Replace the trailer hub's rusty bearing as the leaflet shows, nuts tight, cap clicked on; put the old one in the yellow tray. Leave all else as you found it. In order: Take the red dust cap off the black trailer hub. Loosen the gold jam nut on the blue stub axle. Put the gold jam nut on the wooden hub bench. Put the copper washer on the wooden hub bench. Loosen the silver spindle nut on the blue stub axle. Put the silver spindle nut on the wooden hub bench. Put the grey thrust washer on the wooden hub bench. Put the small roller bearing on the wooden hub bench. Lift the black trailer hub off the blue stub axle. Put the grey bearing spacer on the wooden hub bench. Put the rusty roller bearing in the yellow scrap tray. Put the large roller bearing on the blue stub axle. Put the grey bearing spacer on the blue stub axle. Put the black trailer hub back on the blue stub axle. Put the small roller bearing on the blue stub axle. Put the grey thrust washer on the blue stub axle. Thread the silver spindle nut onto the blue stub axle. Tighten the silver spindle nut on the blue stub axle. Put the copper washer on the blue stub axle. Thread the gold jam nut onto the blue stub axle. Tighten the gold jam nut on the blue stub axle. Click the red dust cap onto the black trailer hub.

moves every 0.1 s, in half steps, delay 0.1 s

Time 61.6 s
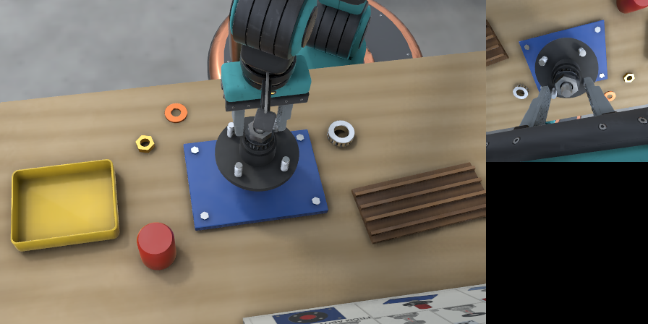C560 R513689372500600500401500483052

hold
hold
R502498500500500500460
R502498500500500500460
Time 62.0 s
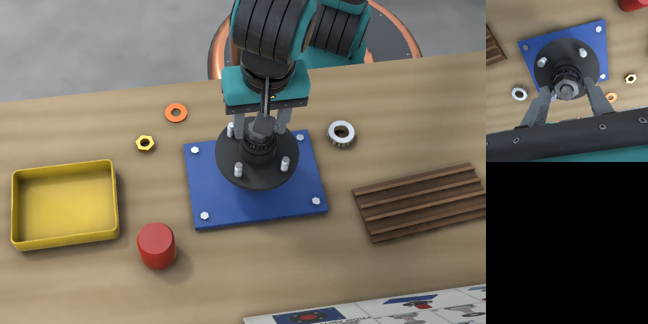C560 R513690372500600500401500483052

R502498502500500500463
hold
R502498502500492500500
R502498502500456500500
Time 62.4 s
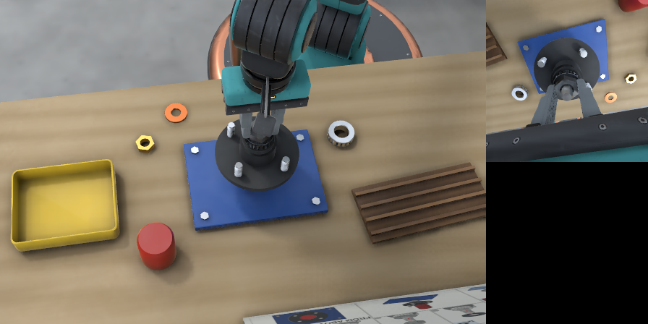C560 R513690372500600500401500483031

R502498500500412500500
R502498500500374500500
R502498501500358500500
R502498501500354500500
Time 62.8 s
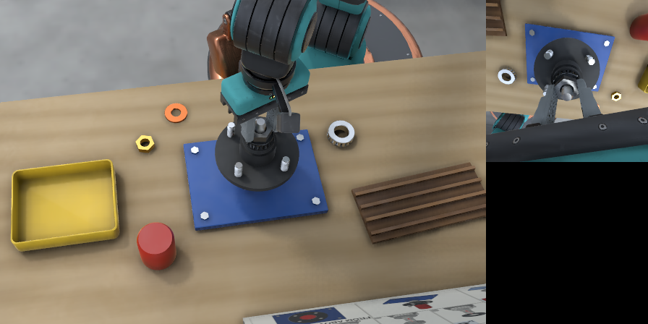C560 R513690372500600500419500441031

R501498501500354500500
R501498502500354500500
R501498502500354500500
R502498501500354500500
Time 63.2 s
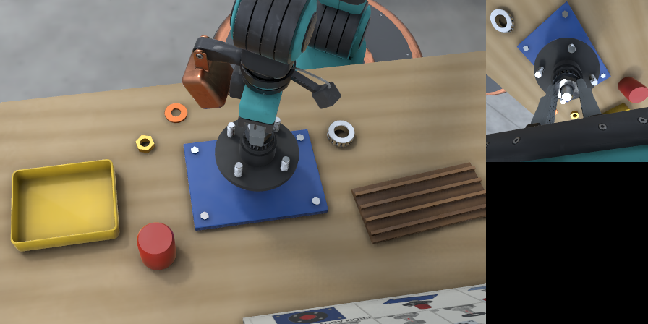C560 R513690371500600500487500401031

R502498502500354500500
R502498502500354500500
R501498503500354500500
R502498501500354500500
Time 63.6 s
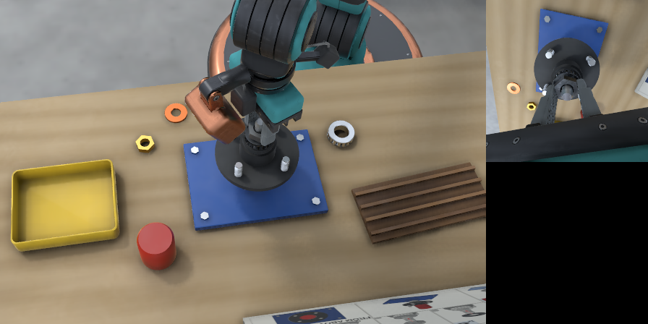C560 R513690371500600500562500422031

R501498501500354500500
R501498502500354500500
R501498502500354500500
R500498502500354500500
